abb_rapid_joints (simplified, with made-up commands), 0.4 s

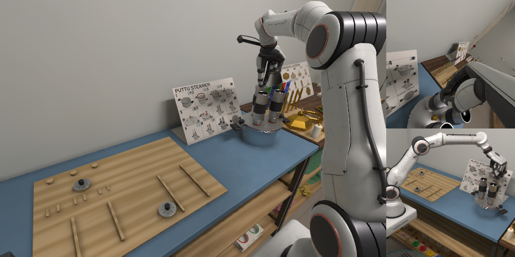R joints 35 31 62 -45 66 26, 640 -490 304, 0 -5 -100, 35 -94 5, 8, tips 21 51 176, 33 79 178, 9 81 178, -14 61 80, -31 59 72. Torso joints 527. Base. Camera 79 341 571, 70 -51 -50, -58 -82 2
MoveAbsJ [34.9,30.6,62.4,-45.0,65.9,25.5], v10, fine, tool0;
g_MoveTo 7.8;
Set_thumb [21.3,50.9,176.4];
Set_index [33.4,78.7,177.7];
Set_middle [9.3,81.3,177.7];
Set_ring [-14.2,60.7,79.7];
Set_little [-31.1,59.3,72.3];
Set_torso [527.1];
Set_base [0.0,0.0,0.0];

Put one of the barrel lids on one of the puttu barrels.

g_MoveTo 11.0;
Set_thumb [21.2,48.8,176.9];
Set_index [33.5,81.4,177.8];
Set_middle [9.1,82.4,177.7];
Set_ring [-14.4,61.0,79.2];
Set_little [-30.4,58.8,72.6];
